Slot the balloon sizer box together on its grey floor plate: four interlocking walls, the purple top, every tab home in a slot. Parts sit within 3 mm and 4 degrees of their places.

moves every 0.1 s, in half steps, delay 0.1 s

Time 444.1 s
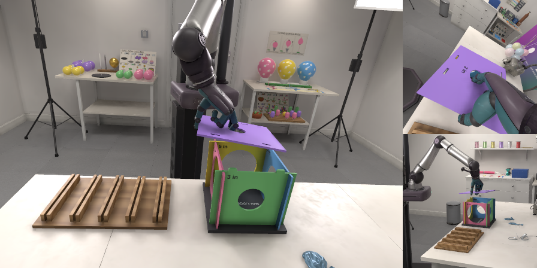C523 R516568410485598514599516495070t515503624i522593625m507585624r490541558l479538554e511472476

R546562492514488487500
R537548496
R525530499
hold
R504502501498500499500
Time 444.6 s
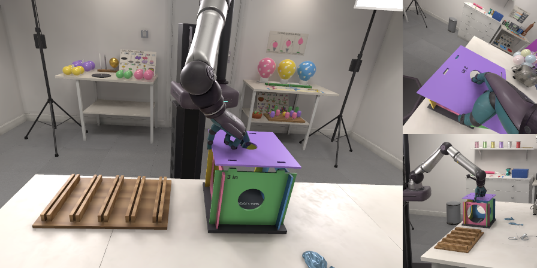C523 R525580408492597523600507505070t515503624i522593625m507585624r490541558l479538554e511482466

hold
hold
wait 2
R499508504e507506496
R500516506
R500520506
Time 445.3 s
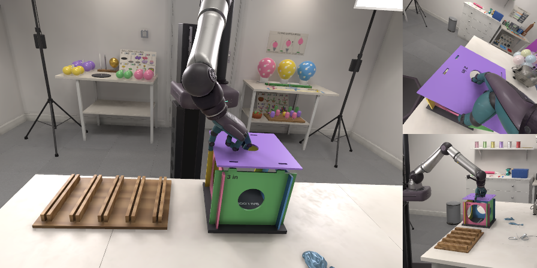C523 R526581408492597522600508505070t515503624i522593625m507585624r490541558l479538554e512483466

R501516504
R501514504
R499514504
R499514502
R499512502
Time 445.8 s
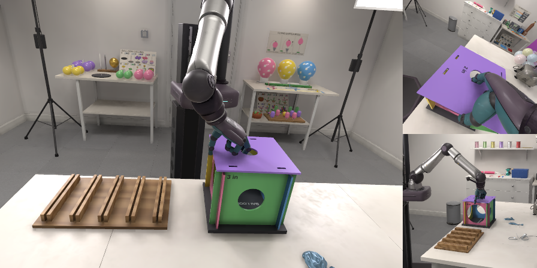C523 R526585409492597522600508505070t515503624i522593625m507585624r490541558l479538554e512484464

R499510502
R499506502
hold
hold
hold
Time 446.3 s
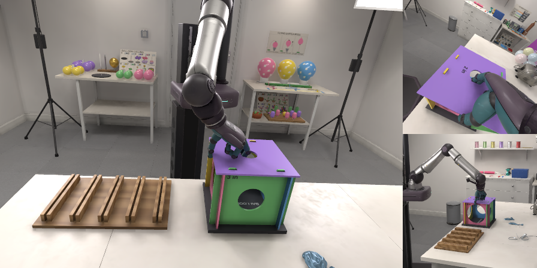C523 R526587409492597522600507505071t515503624i522593625m507585624r490541558l479538554e512485464

Rt501520499i500488501m499495500
Rt499500500i500500501m500499500
Rt500498500i500502500m500502500
Rt500497500i500504500m500504500
Rt501492500i500508500m500513500r500500502l500500501
Rt501486498i501510499m499521500r500498503l500500503
Ri501505500m499517501r500499506
Rt500495499i501503499m499508500l500500503
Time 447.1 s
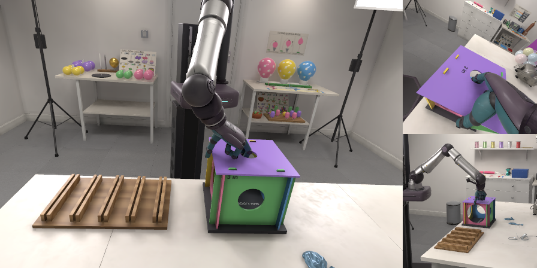C523 R526588409492597522600507505094t515492624i523604625m507599625r490540560l479538555e512485463

R499500502l500501503
Rm500499500r500500502l500500501
Ri500501500l500501501
hold
Ri501502499r500501501
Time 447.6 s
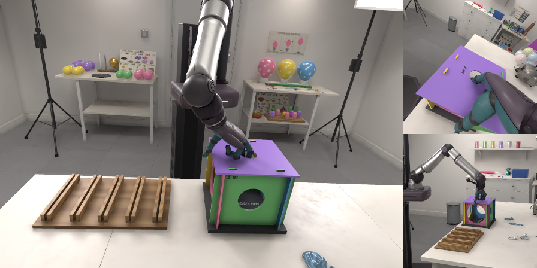C523 R526588409492597522600507505096t515487623i523604625m506607625r490540565l479539559e512485463

hold
hold
hold
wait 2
R500488500
R501468496
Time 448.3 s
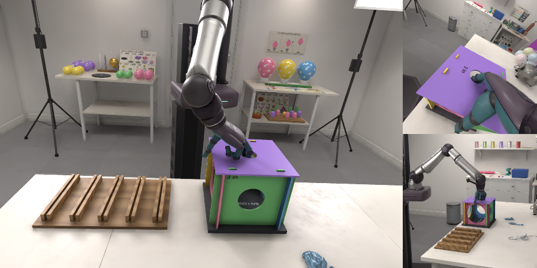C523 R526588409492597522600507505096t515487623i524606624m506606625r490541566l479539559e512485463

R502444492
R502422492
R502414494
R501416498
R499430502
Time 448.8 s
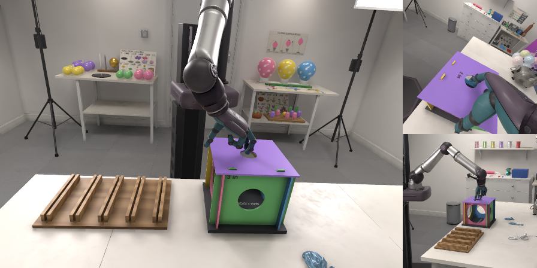C523 R527577407492597522600507505096t515487623i524606624m506606625r490541566l479539559e512481467

R499444502
R499460502
hold
hold
hold
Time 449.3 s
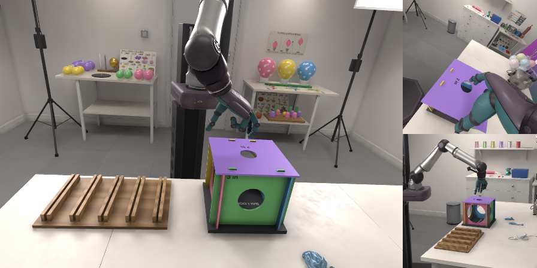C523 R527566407492597522600507505096t515487623i524606624m506606625r490541566l479539559e511477470

hold
hold
hold
hold
hold
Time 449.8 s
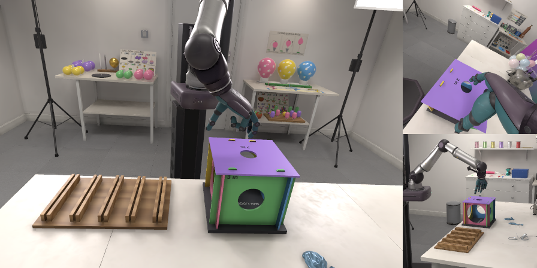C523 R527566407492597522600507505096t515487623i524606624m506606625r490541566l479539559e511477470

hold
hold
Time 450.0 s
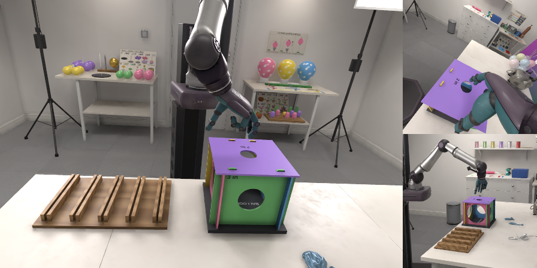C523 R527566407492597522600507505096t515487623i524606624m506606625r490541566l479539559e511477470

hold
hold
hold
hold
hold
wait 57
done
